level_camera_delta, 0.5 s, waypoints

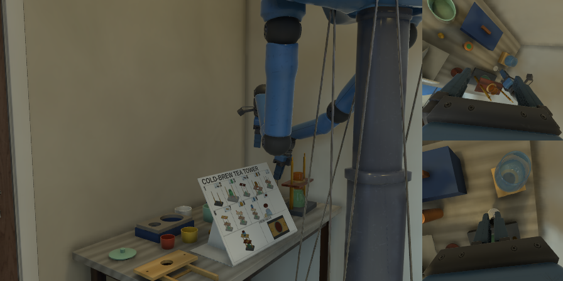R 327 389 1846, -23 96 18, 61 0 79, 13. L 210 176 1660, -1 88 48, 23 -47 85, 94. Base. Camera 531, 0 11 99, 100 0 0

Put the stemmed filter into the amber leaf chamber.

R523382474500509500493 L500499500500500500500 B500500500
